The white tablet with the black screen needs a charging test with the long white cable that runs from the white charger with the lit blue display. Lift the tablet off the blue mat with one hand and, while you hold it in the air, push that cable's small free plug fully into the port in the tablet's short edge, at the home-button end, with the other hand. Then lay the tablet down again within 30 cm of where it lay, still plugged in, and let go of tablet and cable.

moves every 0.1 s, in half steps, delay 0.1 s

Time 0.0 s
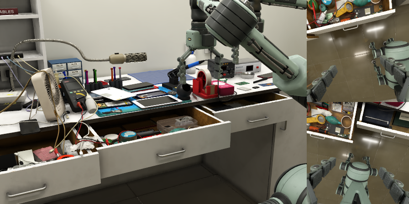C517 R592560578500600500590500544116e674512590 L537562516500600500590500544116e541511431

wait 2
L495500503503500501500
L487502506505500502500
L481502511506500504500e487518500
L472502515509500505500e482528499
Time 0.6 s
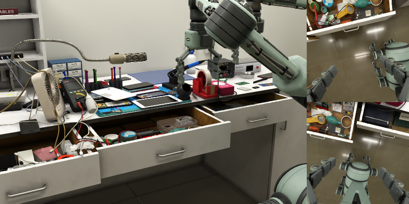C517 R592560578500600500590500544116e674512590 L535563517499600503590500544116e541512431

L463504519513500505500e480534496
L455504523516500506500e477542497
L450504525517498508500e473550499
L444506530519498509500e470556503
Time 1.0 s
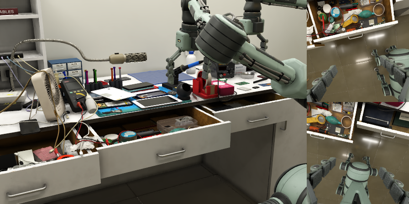C517 R592560578500600500590500544116e675512590 L526563521495599513590499544116e536519430

L436508534519498509500e469562505
L433508535522496510500e469570510
L428512540523494511500e468580512
L425514543523492511500e469582519
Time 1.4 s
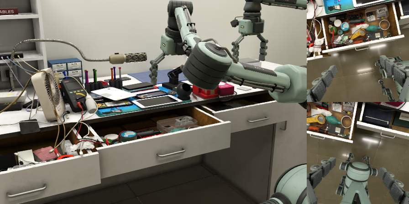C517 R592560578500600500590500544116e675512590 L512565529488595528589498546116e529533431

L422516545523492511500e471588524
L421518548525492511500e475592531
L419520548524490509500e476594538
L420520550523488507500e481594550
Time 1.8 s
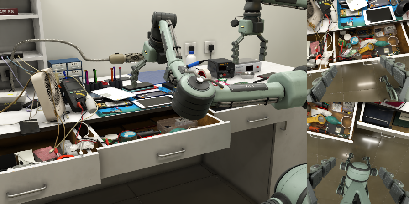C517 R592560578500600500590500544116e675512590 L494569539479588544586495551116e523552437

L422522556522488505500e486592559
L426530558520488504500e492590568
L434536563517488503500e497586579
L446542569514490502500e503578582
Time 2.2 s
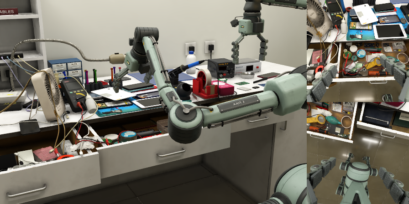C517 R592560578500600500590500544116e675512590 L477575551473579555582488557116e520573450

L456548577512492501500e508570589
L466548584509492500500e514564597
L477546588506494499500e519554604
L486544590e524542605
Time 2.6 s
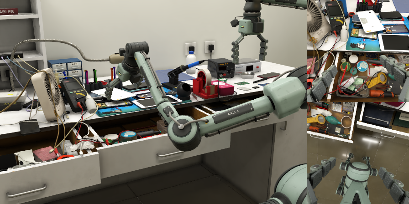C517 R592560578500600500590500544116e675512590 L468586568471575559578483560116e521589471

L500542595e529532606
L513540600498502501500e534524603
L524534601496504502500e539514603
L535528600495506503500e541506598
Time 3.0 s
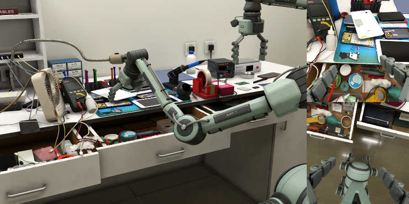C517 R592560578500600500590500544116e674512590 L469595590472576559579483559116e527596494

L545522598493506503500e544500590
L552518593494508505500e546496585
L557512586494510505500e546492576
L558508579492510506500e543486568
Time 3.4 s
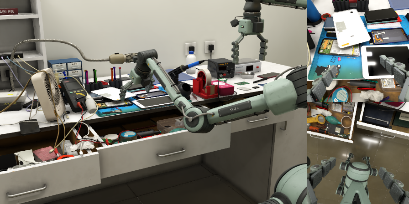C517 R592559578500600500590500544116e674512590 L479600611474579556583488555116e537595515

L558502573492510506500e541484560
L555498563494510505500e538484553
L551498554494508507500e535488543
L544498543494508507500e529488535
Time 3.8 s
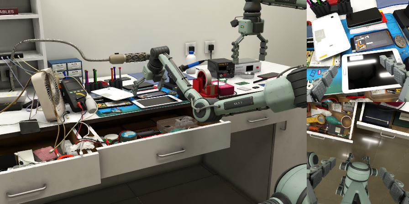C517 R592560578500600500590500544116e674512590 L492601626475581553587495549116e546592529

L536496536495508504500e524486529
L528496527497506503500e519490522
L519498518e511494515
L510498508498502501500e508496507
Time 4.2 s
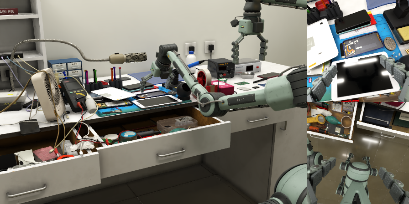C517 R592560578500600500590500544116e674512590 L499600634474582551589500545116e552589536

L503500503
hold
hold
R498502501501500502497
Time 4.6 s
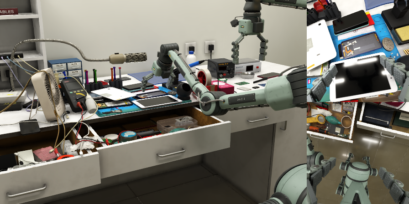C517 R592560578500600500590500544116e674512590 L500600635475582551590500544116e553588537

R488510503499502507500
R476520509496504515490
R461530516496508524500
R450538521495510531490
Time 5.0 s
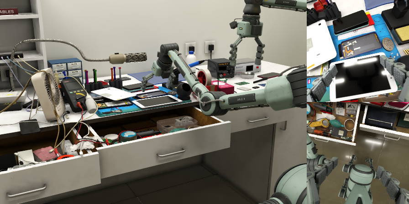C517 R588563579492600498591508542106e675514592 L500600634475582551590500544116e553588537

R444542521494510534500
R444542521494510534490
R446542521494510534500
R446542522492510535491
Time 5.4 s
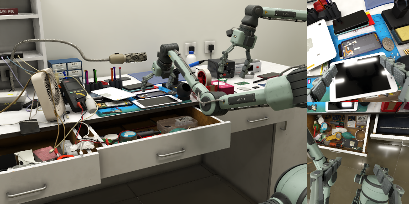C517 R575572584467594495588532534091e679523597 L500600634475582551590500544116e553588537

R445542523493510536500
R444542521494510536491
R446542521494510534500e511544515
R446540522494512534491e506546513
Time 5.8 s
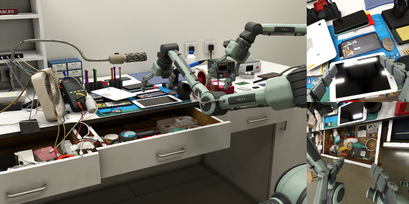C517 R563582588443582494579556525077e682534602 L500600634475582551590500544116e553588537

R445542523494512536500e503554512 L495508509
R445542523494510536491 L491518519
R446542522494510534500 L485526529
R446540522494510536491 L481532535
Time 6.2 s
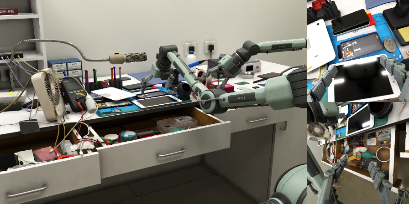C517 R551591594424565496563576516063e682546605 L499603637475582551590500544116e553587538

R445540523494510536500 L482534533
R446542522492512535491 L486530526
R446542521492512535500 L490522516
R446540521494510536492 L496516506
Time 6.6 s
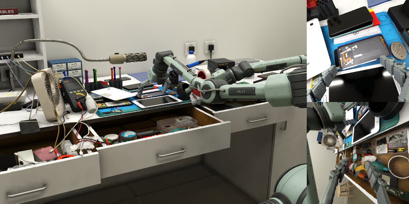C517 R539600598409542500542590506049e679561605 L495610644475582551590500544116e554579542

R447540524494510536500 L500512500
R449540523495512533496 L502508499
R455536523496510524500 L502504495
R466528522496506515500 L504502489
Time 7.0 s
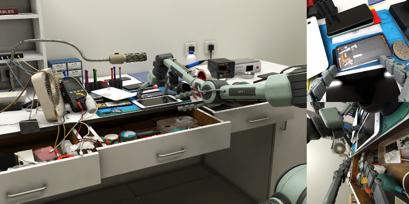C517 R527609603402519505519598500040e673588597 L495612644475582551590500544116e554579542

R472516520500504509500 L507502481
R475514518 L511502475
R477512517 L510502473
R479508516 L510502473
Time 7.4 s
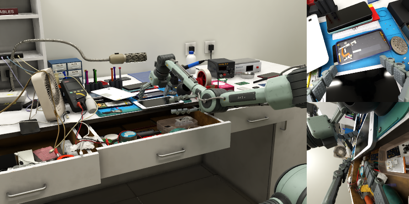C517 R521612607401514507514599499040e666592593 L497612640474582551590500544116e554586539

R483508515 L510502473
R488506512 L511502475
R494502505 L510502480
L507502486
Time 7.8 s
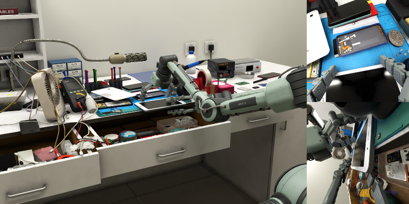C517 R518614610401514507514599499040e660587592 L499612634474582551590500544116e554594535

L504502494
L501502497
hold
L499504498500500500500
hold
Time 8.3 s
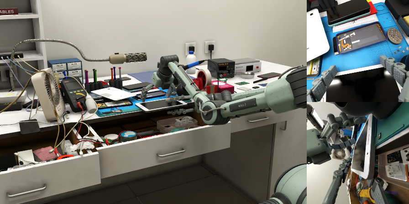C517 R518614610401514507514599499040e660587592 L500612633474582551590500544116e554596534

R500502500500500500460 L499500498
L497488497
R500500500 L493470494
L489448490
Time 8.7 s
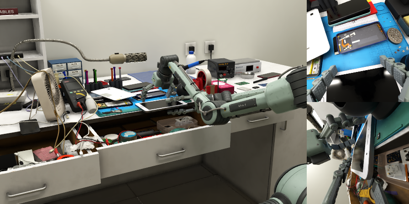C517 R518614610401514507514599499037e660587592 L500611633474582551590500544116e553596534

R500496500 L481440478497500499490
R500494500 L470452450492502497500
R503502501 L460468424489504494482
R502504499 L455478411486504493500
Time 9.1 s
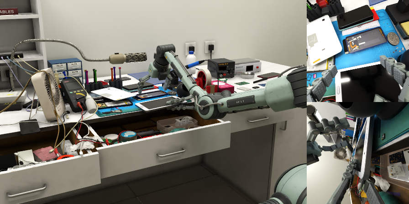C517 R517612610401512507512599500009e660587592 L495600626475584549590501544116e549590533

R502504499498500492500 L456478408484504494473
R500498500 L457478406484506494500
R500492500 L455478406486506493482
R500488496499500494500 L455478406486504493500
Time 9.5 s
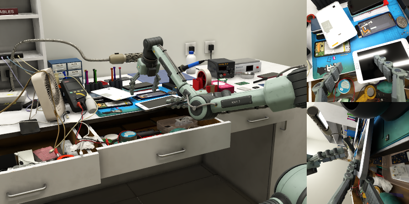C517 R517610610401510507510599499007e660587592 L486594606481589541592501540089e541588526

R502482490499500498500 L456480406484504494488
R502472481500500504500 L456484406484504494500
R502460475502498508500 L455492406484504494490
R506464464501498511500 L455500406487504495500
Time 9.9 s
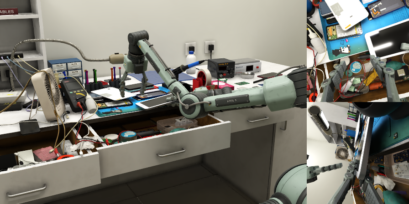C517 R517607608401512507512599499006e662588592 L476590585486594531593501537072e533583518

R513474457501500511500 L455506406488502497492e469490448
R516480453502500508500 L455516406488502497500e464488435
R515480451502500508500 L456520408487504495492e470488435
R515482447502500508500e510568456 L454524409489504494500e475488441
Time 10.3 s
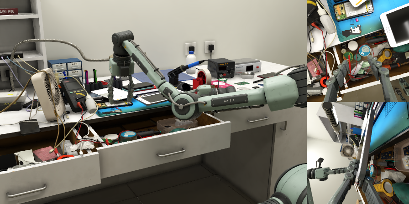C517 R520601599400506507506600499006e665600588 L466591564490597522594501534058e525581506

R514482449500500509500e506566451 L454524409489502496492e479490446
R510484460e504548461 L455524406488502497500
R509488472501498506500e502532471 L455524406488504497491
R505494487e502516486 L454524409489504496500
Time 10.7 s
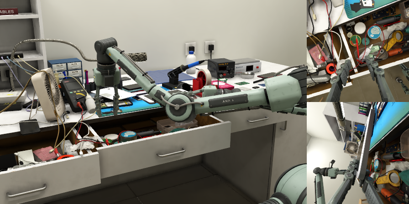C517 R523597588400502507502600499006e667613578 L455597543495599514595501532045e520578494

R500498496501500502500e500504496 L454524409489502496491
L456524408488502497500
R499498498501500502500 L456522410488504497495
L465518428490504498500
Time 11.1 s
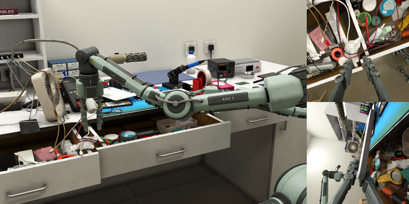C517 R523597587400501507501600500006e667615576 L445603522498600505596500529031e518573486

L475512450493502499500
R502498499 L486506475
L495500494
hold
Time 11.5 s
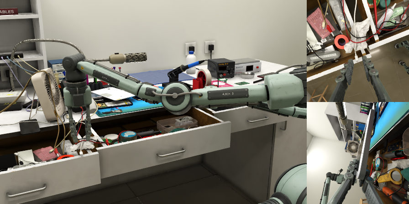C517 R523597587400500507500600500006e667615576 L439606511501600501596499528028e517567484

hold
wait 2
R500498500
hold
L501498502
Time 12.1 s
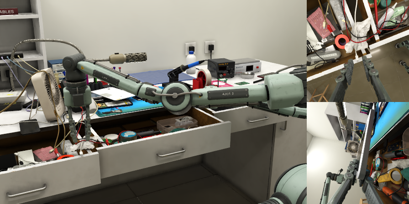C517 R523597587400500507500600500006e667616576 L439606511500600500596500528028e517567484

hold
L500500500
hold
L499514498500502500500
L497536497500504500500
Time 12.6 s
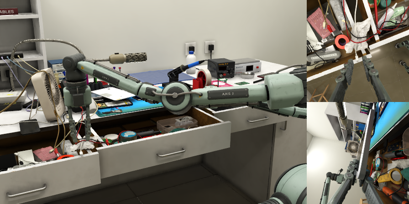C517 R523597587400500507500600500006e667615576 L439606511500600500596500528028e517567484

L494546496500504500500
L497540497500504500500
L499528498
L499522498
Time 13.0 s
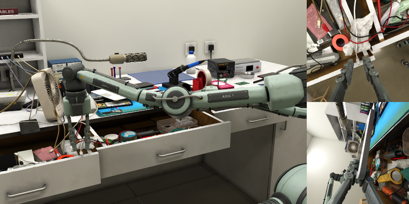C517 R523597586400500507500600500006e667615576 L438614510500600500597500525028e517571484

L500514500
L500506500
hold
hold
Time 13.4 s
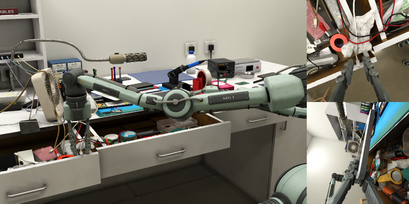C517 R523597586400500507500600500006e667615576 L438617510500600500597500524027e517572483

L500502500500500500472
hold
hold
hold
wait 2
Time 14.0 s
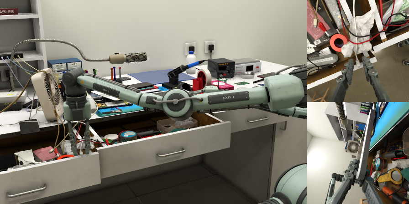C517 R523597586400500507500600500006e667616576 L438617510501600500597499524021e517572484

hold
hold
hold
hold
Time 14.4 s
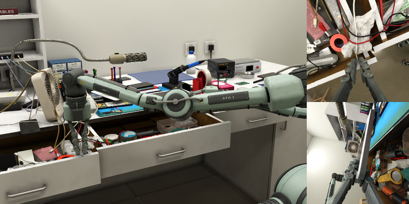C517 R523597586400500507500600500006e667616576 L438617510500600500597500524009e517572483

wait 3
L501500497
hold
hold
L502484504500494500500
L506468508500486500500
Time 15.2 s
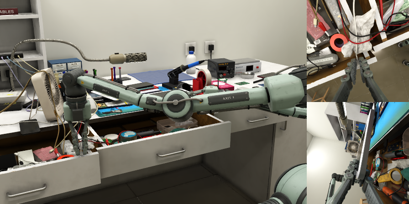C517 R523597587400500507500600500006e667615576 L438617510500600500597500524009e517573483

L511454519498478501500
L516450526498472501500
L520458535500468500500
L523472540502466499500
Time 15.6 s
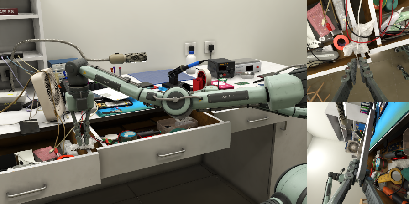C517 R523597587400500507500600500006e667616576 L440608514500600499592501539009e517571485

L525484546500466500500
L526488547500468500500
L527490549499468498500
L527490549499466498500
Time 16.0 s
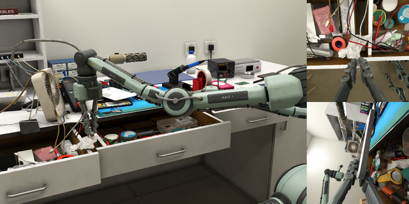C517 R523597587400500507500600500006e667616576 L446604523499600500579501562009e518572490

L527488549500466500500e507502515
L527488549500466500500e501494502
L526488547502466499500e500490504
L526488547502466499500e503490507
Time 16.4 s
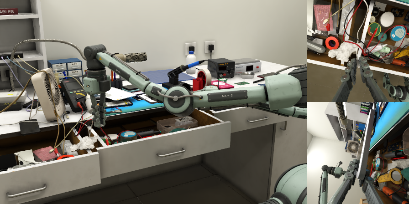C517 R523597586400500507500600500006e667616576 L452601535500600498560502580009e519572494

L526488547502466499500e503488516
L527490549500466500500e505490520
L527490549500468500500e506490522
L526488547500468500500e506488523
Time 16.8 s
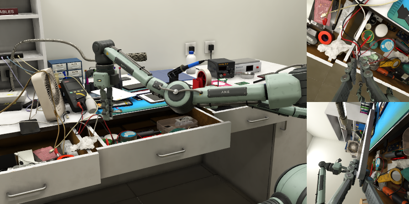C517 R523597587400500507500600500006e667616576 L458599546500600499536501593009e520570498

L527488549500466500500e509488524
L527488549500466500500e511490528
L527488549502466499500e511490534
L526488547502466499500e513490534
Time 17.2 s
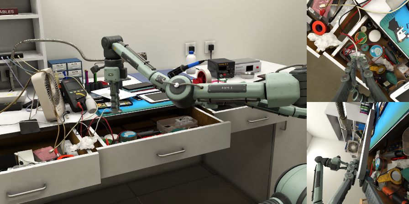C517 R523597587400500507500600500006e667616576 L464597557500600498511502599009e522567504

R500498500 L527490549500466500500e514486535
L526490547498466501500
L528488547501466502500
L532490545501468502500
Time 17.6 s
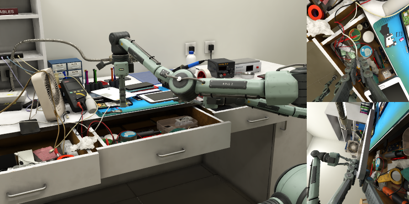C517 R523597587400500507500600499006e667615576 L470594567501600498485502599009e525564512

L535496539500470500500e509498516
L538500531500474500500e500502500
L533502520500480500500e496504491
L527504512501486497500e495504489
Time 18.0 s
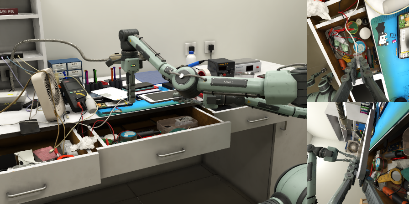C517 R523597587400500507500600499006e667615576 L478593576500600498462501593009e527564516

L516502506e496500495
L504500500500498500500e497498497
hold
hold
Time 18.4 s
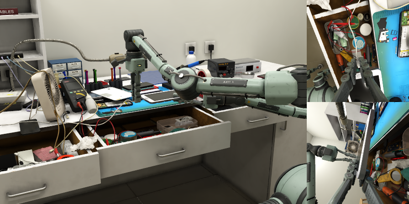C517 R523597587400500507500600500006e667616576 L481594578500600498456502590009e526564514

L506498504502500499500
L511498506
L511498504
L508498503
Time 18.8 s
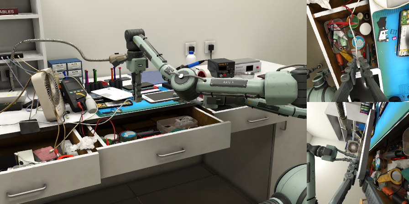C517 R523597587400500507500600500006e667616576 L482593579501600499456501590009e526565514

L508500503e497496497
L505500502
L503498503502500499500
L505498502
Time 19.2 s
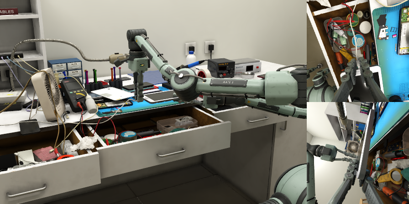C517 R523597587400500507500600500006e667616576 L484593579500600499456501590009e526565513

L505500502
R499498498 L506500504
R497498497 L508500503
R496498495501498502500 L508498503
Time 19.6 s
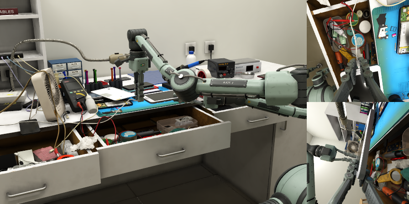C517 R524597587400500507500600500006e667616576 L485593580501600500456501590009e526565513

R492498493 L511498504
R490498492501496502500 L511500506e498496496
R488498488 L514500507
R485494487501494502500 L518498510
